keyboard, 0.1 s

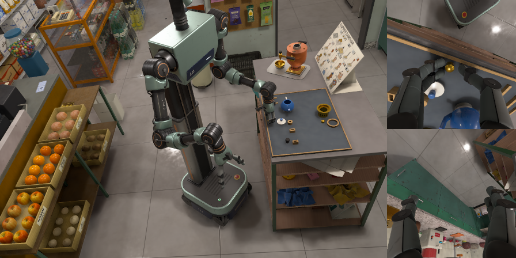R -45 1126 807, 23 96 -18, 63 0 78, 126, tips 0 -75 146, 12 74 147, -12 74 147. L 206 1379 1362, 0 100 0, -27 0 96, 25, tips 0 21 145, 12 -20 147, -12 -20 147. Base. Camera 2268, -14 70 70, 98 19 0

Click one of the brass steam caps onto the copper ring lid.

L> x1 thumb 0 -2 1 index 0 2 0 middle 0 2 1
